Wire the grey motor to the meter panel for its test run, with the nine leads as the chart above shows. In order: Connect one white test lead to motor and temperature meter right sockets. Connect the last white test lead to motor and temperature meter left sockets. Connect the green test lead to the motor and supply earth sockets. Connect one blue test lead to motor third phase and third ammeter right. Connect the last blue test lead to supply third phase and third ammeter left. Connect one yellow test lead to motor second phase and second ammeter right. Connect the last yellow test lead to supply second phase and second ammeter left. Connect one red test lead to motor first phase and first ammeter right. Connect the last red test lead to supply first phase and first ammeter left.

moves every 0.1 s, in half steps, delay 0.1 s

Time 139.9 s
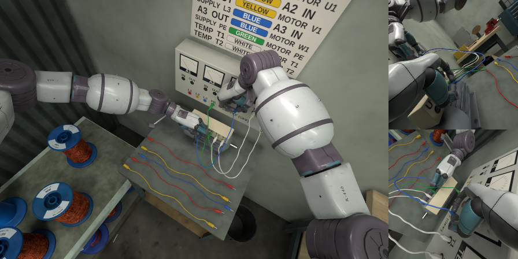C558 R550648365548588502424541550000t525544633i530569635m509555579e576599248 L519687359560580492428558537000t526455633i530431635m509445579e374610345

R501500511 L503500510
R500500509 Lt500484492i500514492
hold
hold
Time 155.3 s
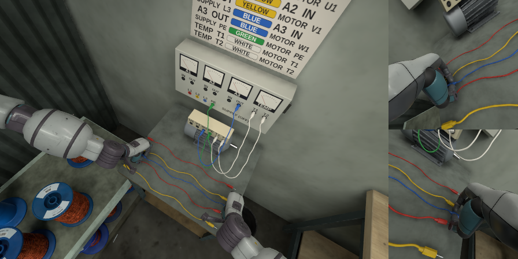C558 R550723285501600501551499586000t524544632i527571634m508555589e594633168 L450722345501600502450502414000t524456633i527430635m509446589e336610333

R497492499m500500496 L500488500m500500496
R498480501i500496499m500500496 L502478499m500500496
R498470501t500502499i500497499m500500496 L503470498
R495470503t501500500i500498499m500500496 L505472497m500500496
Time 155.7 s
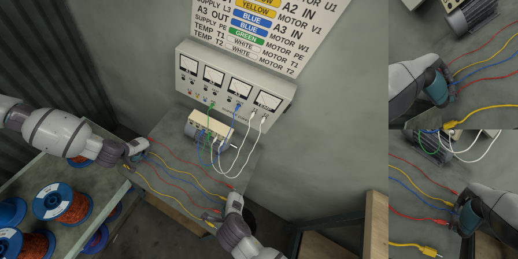C558 R550721285501600500551499586000t524545632i527571635m508555584e595632168 L450720345500600501450501414000t524456633i527430635m509446584e335609333

R495478503m500500499 L505480497
R497490502 L503490498
Rt500502500m500500502 Lm500499498
R500500500 L500500500
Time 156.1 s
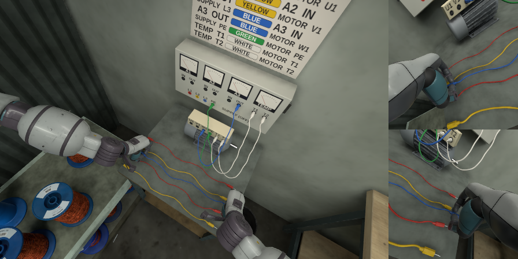C558 R549716286501600500551499586000t524544633i527571635m508555582e595631168 L451715344500600502450502414000t524456633i527430635m509446580e335608333

hold
R500498500
R497492502497496499500 L503496498501504497500
R492480502497492499500 L507490496501508495500
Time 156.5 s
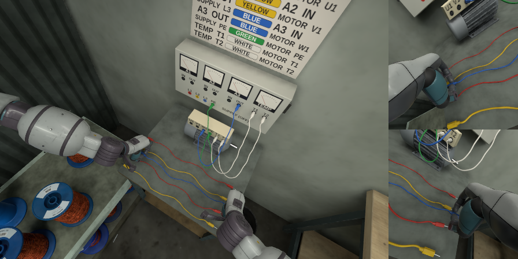C558 R549716286501600500551500586000t524544633i527571635m508555583e595630168 L451715344500600501450501414000t524456633i527430635m509445579e335608333

R485460506496486498500 L510482494504512491500e485490495
R482440508495478496500e510468513 L514474492506518487500
R476422511493470495500i500497499e512458516 L520466491507524484500
R470410512490466494500e512456521 L523462487508528482500
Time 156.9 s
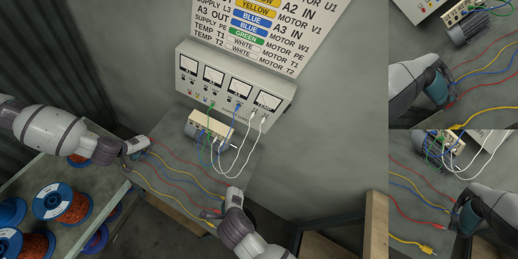C558 R546707287503600498541501591000t524544633i527571635m508555583e597627170 L454711343507600504442508419000t524456633i527430635m509445579e332606331

R468404513487464494500t500503499e511456528 L524460489510530481500
R468402513488464495500m500500499e510456529 L525460488510532478500
R469402515490464494500t501504498i501496498m500501497e507456533 L525458488509532476500
R468402513490464494500t501504498e506456538 L525460488510532478500
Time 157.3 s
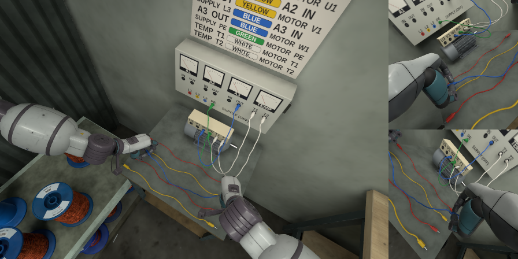C558 R540687289509599492516507598000t524544633i527570635m508555583e599617175 L460702341521597509428522435000t524456633i527430635m509445579e325605328

R467402514488462495500t501505498i501495498m500501497e505454545 L526458490509532479500
R469406518487462494500e504456551 L528460493508532477500
R473414529487464494500i501494497e500460560 L532458507509530476500
R476424539488464495500e495462567 L533458522509530479500
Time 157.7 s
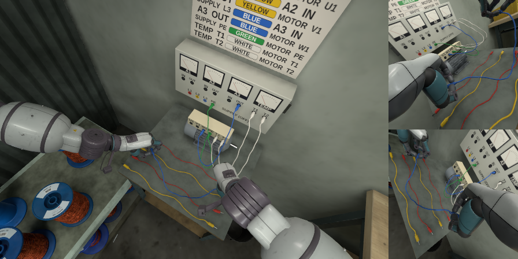C558 R533666292517598488489514598000t524545633i527570635m508556579e600608184 L467692338538592509419538456000t524456633i527430635m509445579e320605324

R478436554488464495500 L537458541509532479500
R483446567490464494500 L542458554509532476500
R485456575490464494500 L545458566508532477500
R487460579490464494500 L545458575509532479500
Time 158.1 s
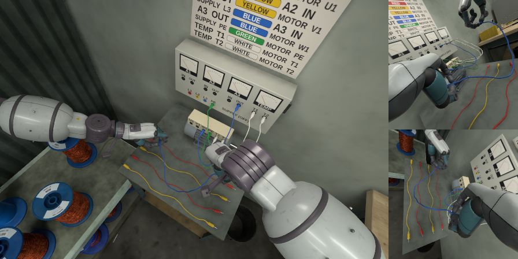C558 R529652303525596486463523590000t524545633i527570635m508556579e598601200 L475683346553584505418553479000t524456633i527430635m509445579e320610323

R488462580490464494500 L545456578510532478500
R488462580490464494500 L547458574510530478500
R488464580490466494500e464470590 L551458572509528479500
R492462583492466493500 L555462568509528479500
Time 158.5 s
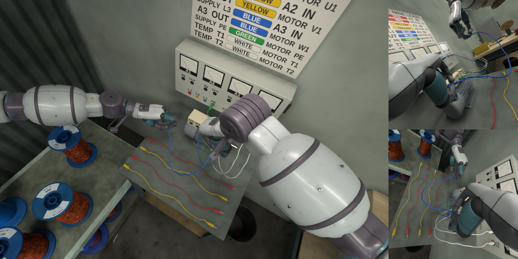C558 R526643320533593487441531575000t524545633i527570635m508556579e592596220 L485673361565576497424565502000t524456633i527430635m509445579e329623326

R498464586493470492500 L562472557508526482500
R504468588494474494500 L569482544507522484500
R511474588495478496500 L574490529506518487500
R518478584495482496500e453482566 L573500518506514490500
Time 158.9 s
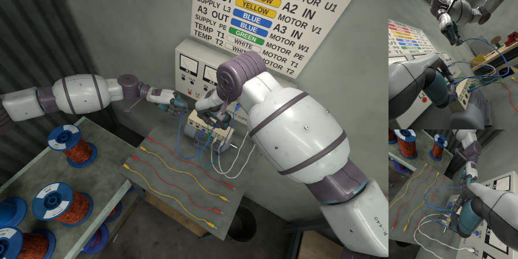C558 R526635339540591489428539557000t524545633i527570635m508556579e582591239 L498666374573567487436574521000t524456633i527430635m509445579e348631333

R518484572498488497500e459482553 L565500513505510493500
R519490561501492497500 L553500511502506496500
R515502542 L537504509502502499500
R513504527 L526500508
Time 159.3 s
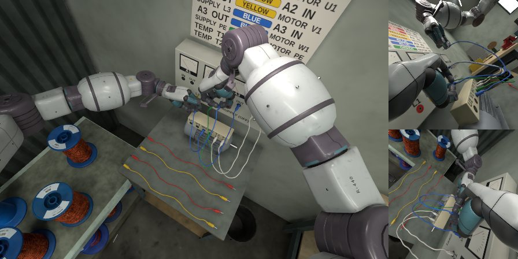C558 R530631355542590491423541548000t524545633i527570635m508556579e573588251 L512666377576563482443577529000t524456633i527430635m509445579e366635337

R511504515 L514498508
R505504509t500503499i500496497 L506500503
Rt500501500i500497498m500499501 L503500501
R501500502500498500500m500499503
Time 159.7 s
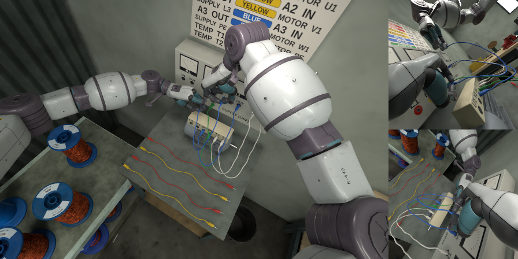C558 R532632360542590491423541548000t524545633i527570635m508556579e571589253 L516666378576563483443577529000t524456633i527430635m509445579e370635338

R500500500m500499503
Rm500500503
hold
hold
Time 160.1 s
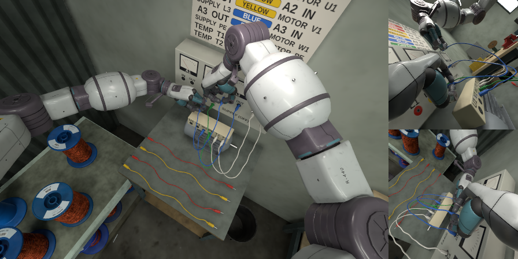C558 R532632360543590491422541547000t524544633i527570635m508555582e571589254 L516666378576563483443577529000t524456633i527430635m509445579e370635338

hold
hold
hold
L503502505
L505502509
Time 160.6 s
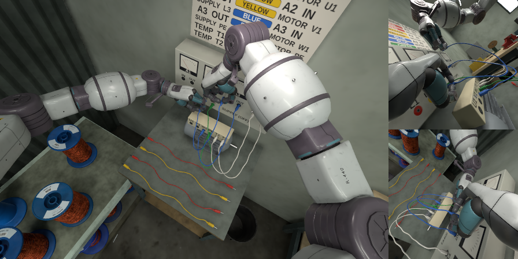C558 R532632360543590492422541547000t524544633i527570635m509555583e571589254 L516666379576563483443577529000t524456633i527430635m509445579e370635338

L506502510499498498500
L507502512
L507502512
L506498510
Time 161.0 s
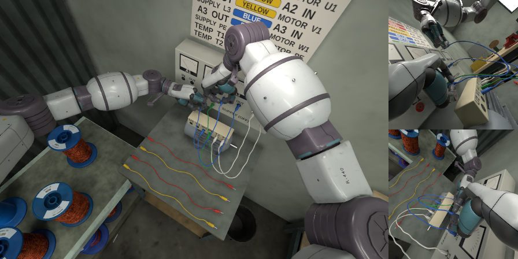C558 R532632360543590492422541547000t524544633i527570635m509555583e571589254 L518667381577562483443577528000t524456633i527430635m509445579e373636338

L505500509
L504500507
L503500505
hold
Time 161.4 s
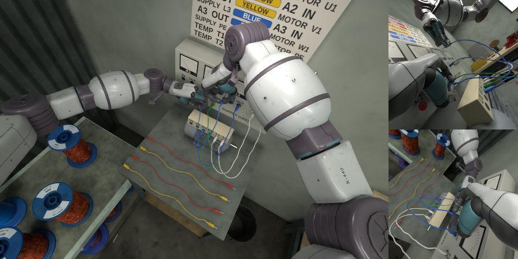C558 R532632360543590492422541548000t524544633i527570635m509555583e571589254 L519666383577562483443577528000t524456633i527430635m509445579e375636338

hold
hold
L501500502498500501500
hold
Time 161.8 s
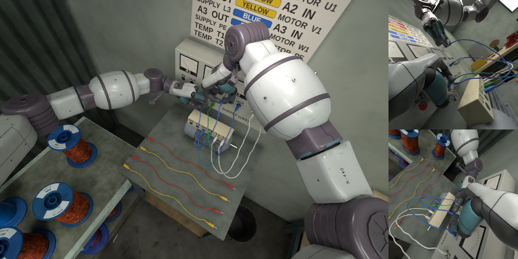C558 R532632360543590492422541548000t524544633i527570635m509555583e571589254 L519666383577562483443577528000t524455633i527430635m509445579e375636338

hold
hold
L498500501
L497498502502498499500t501491496i502509495m500499501
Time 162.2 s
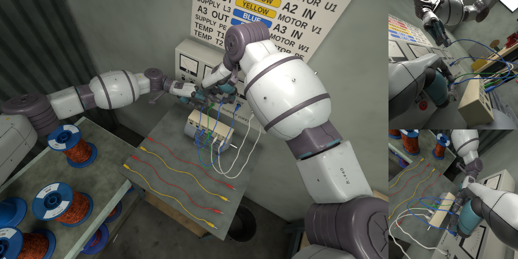C558 R532632360543590492422541548000t524544633i527570635m509555583e571589254 L519666383576562483443577528000t524455633i527430636m509445579e376636338

L495494503t502486493i503514492
L495492503502498499500t502485493i503515491
L495492503502498499500i502516491
L495492503502496499500t501485492m500500499
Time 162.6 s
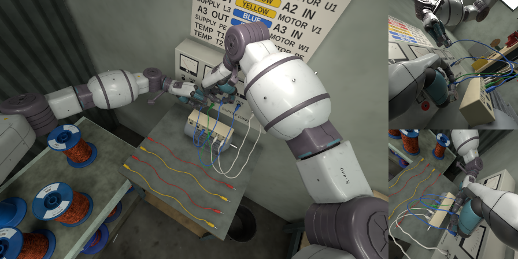C558 R532632360543590492422541547000t524544633i527570635m509555583e571589254 L518665384577562485443577528000t525455633i530431636m509444580e374635338

L496492505i501515490
L498494508t502484492
L499496510
L501496511
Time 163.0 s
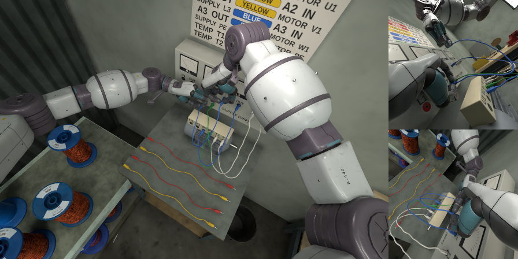C558 R532632360543590492422541548000t524544633i527570635m509555583e571589254 L518665384577562486443577527000t526455633i529431636m509444579e373635338

L502496512
L502496512
hold
hold
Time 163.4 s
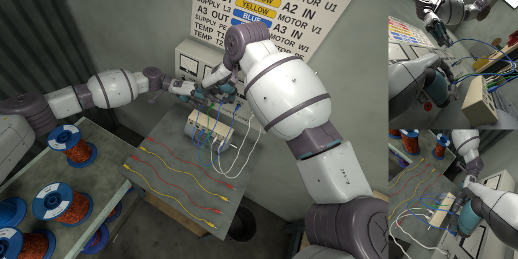C558 R532632360543590492422541548000t524544633i527570635m509555583e571589254 L518664385577562486443577527000t526455634i529431636m509444579e374635338

hold
hold
hold
L500498507
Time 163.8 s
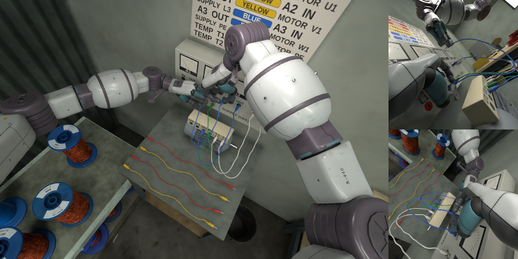C558 R532632360543590492422541548000t524544633i527570635m509555583e571589254 L518664385577562486443577528000t526455634i529431636m509444579e374635338

hold
Lt500490495i500510494
L499498505t500498499i500502499
L498498504t500501500i501500500
Li501499500
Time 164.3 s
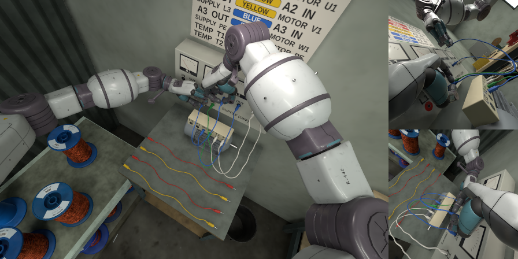C558 R532632360543590492422541548000t524544633i527570635m509555583e571589254 L518664385577562486443577528000t526456634i528430636m509444579e374635338

L498500501500500500500t500501500
L498502497502502499500t500501500i500499500
L498504492t501505500i500496500
L498504488503504498500t500504500i500495499
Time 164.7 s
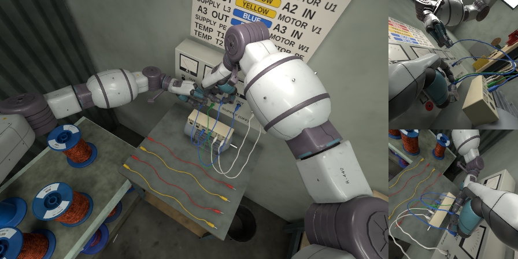C558 R532632360543590492422541547000t524544633i527570635m509555583e571589254 L518664385578562487443577529000t526457634i529428636m509444579e374635338

L497504486504504500500t500502500
L498502488504504500500t499499500i499499500m500501506
L500500491i498500500m500502509
Lm500502509
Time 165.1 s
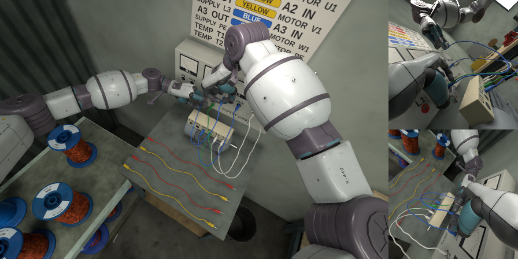C558 R532632360543590492422541547000t524544633i527570635m509555583e571589254 L517665382578562487445577532005t525460634i528424636m509445582e373636338

Lt499499500m500500507
Lm500499505
L500500500
Lt500497500i500503500m500500502
